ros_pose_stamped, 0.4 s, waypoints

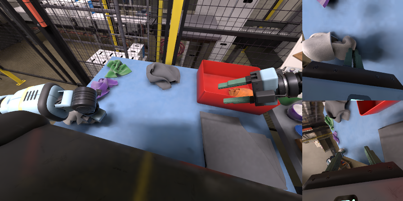R 483 -189 209, 13 76 -64, -10 -63 -77, 70. L 334 353 17, 3 30 -95, -11 -95 -30, 6. Base. Head 14 54. Camera 184 18 499, 56 14 -81, 25 -97 0
right_pose: {position: {x: 0.4829, y: -0.1885, z: 0.2092}, orientation: {x: -0.902, y: 0.074, z: -0.037, w: 0.423}}
right_gripper: {position: 0.0700}
left_pose: {position: {x: 0.3337, y: 0.3530, z: 0.0173}, orientation: {x: -0.987, y: 0.056, z: -0.009, w: 0.151}}
left_gripper: {position: 0.0060}
base: {forward: 0.0000, left: 0.0000, turn_left: 0.000}
head: {pan: 0.251, tilt: 0.951}

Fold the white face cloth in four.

right_pose: {position: {x: 0.4831, y: -0.1884, z: 0.2092}, orientation: {x: -0.902, y: 0.074, z: -0.037, w: 0.423}}
left_pose: {position: {x: 0.3338, y: 0.3562, z: 0.0143}, orientation: {x: -0.987, y: 0.056, z: -0.009, w: 0.151}}
left_gripper: {position: 0.0010}
base: {forward: 0.0000, left: 0.0001, turn_left: 0.000}
